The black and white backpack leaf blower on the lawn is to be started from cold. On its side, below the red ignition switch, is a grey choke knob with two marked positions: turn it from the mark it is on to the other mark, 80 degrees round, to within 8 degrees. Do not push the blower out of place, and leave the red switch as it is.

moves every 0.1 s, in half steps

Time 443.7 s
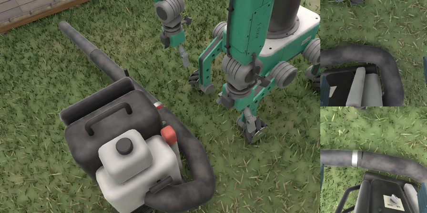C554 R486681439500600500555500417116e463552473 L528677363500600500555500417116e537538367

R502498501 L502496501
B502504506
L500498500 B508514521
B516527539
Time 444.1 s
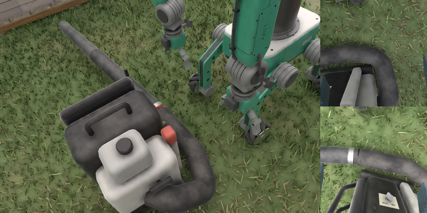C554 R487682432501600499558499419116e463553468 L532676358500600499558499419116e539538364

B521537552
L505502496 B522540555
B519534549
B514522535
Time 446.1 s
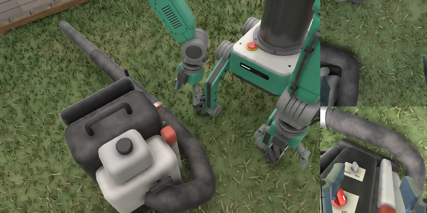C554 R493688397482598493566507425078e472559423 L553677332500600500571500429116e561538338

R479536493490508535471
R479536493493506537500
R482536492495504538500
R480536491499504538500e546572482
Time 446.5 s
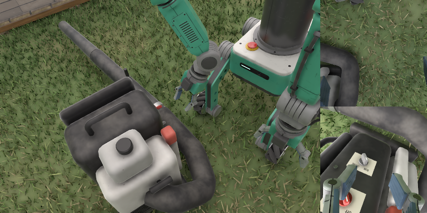C554 R488698395453588488558521421050e480571418 L553677332500600500571500429116e561538338

R479536493504502539500e537580495
R481536494507500538500e535586503
R481536494509498537500e536588509
R481536494512496536500e538590514
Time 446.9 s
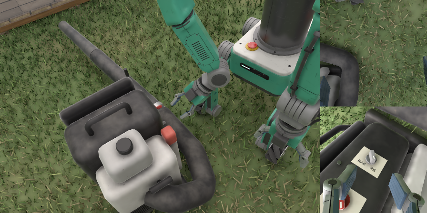C554 R483706393432573493550540423050e488588418 L553677332500600500571500429116e561538338

R481536494513494535500e541590520
R481534494516494534500e546590525
R482532495515494531500e545584529
R486528497513492526500e543576530
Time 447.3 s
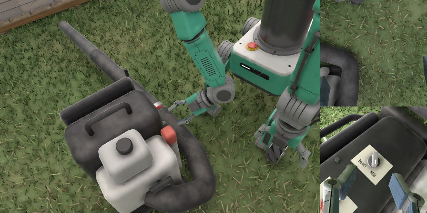C554 R480714391417556497542558430049e497607423 L553677332500600500571500429116e561538338

R489520499510494519500e533556527
R492510498508496511500e523538520
R496504500504498505500e512520511
Re504508505
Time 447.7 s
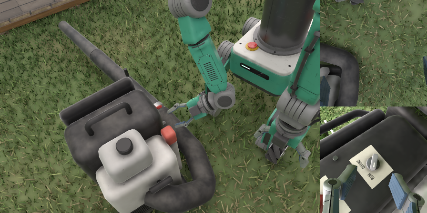C554 R478716391413549497539564434050e502615427 L553677332500600500571500429116e561538338

hold
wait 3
R500496500
R500494500
hold
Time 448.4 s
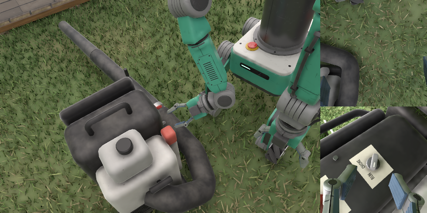C554 R478716391413550497539564434050e502615427 L553677332500600500571500429116e561538338

hold
R501498503
R499498502499500502491
R492502502
R480506503500500500481
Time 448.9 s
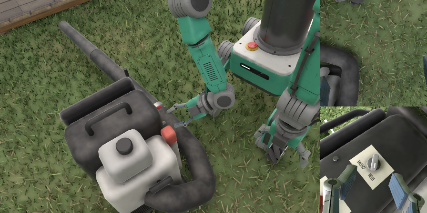C554 R477716391413549497538564434049e502615427 L553677332500600500571500429116e561538338

R470512502
R465516501500500500478
R468518501
R472514501
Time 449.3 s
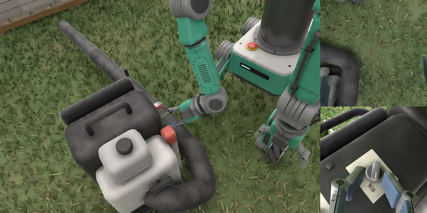C554 R470720391413549497538565434028e502618430 L553677332500600500571500429116e561538338

R481508501
R488502500
R493500501
R497498501
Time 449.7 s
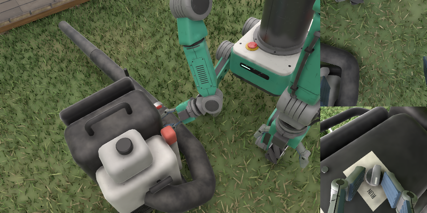C554 R468721391413549497538564434028e503620431 L553677332500600500571500429116e561538338

hold
R502496501500500500473
hold
hold
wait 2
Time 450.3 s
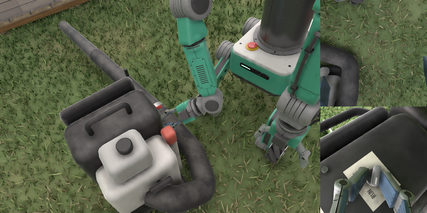C554 R468722391413550497539564434012e503620431 L553677332500600500571500429116e561538338

hold
hold
hold
R498494504495500497500
R498494504488500493500
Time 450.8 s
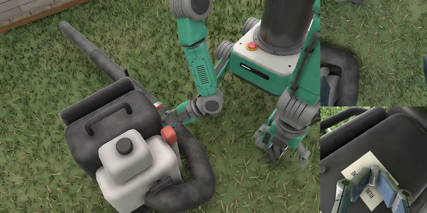C554 R468722391413550497539564434011e502620431 L553677332500600500571500429116e561538338

R497494505479500488500
R497494505474500486500
R497494505470502484500
R497494505468502483500
